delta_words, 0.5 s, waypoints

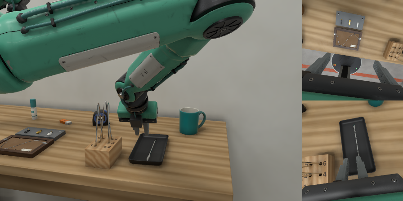R -27 318 831, 10 83 55, 99 -2 -15, 19. L -420 109 923, 0 100 0, 98 0 -22, 110. Camera 1268, 0 25 97, 100 -1 0

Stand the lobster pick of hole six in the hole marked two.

R left 53 up 121 tipnear 18 cw 1 L right 0 tipaway 0
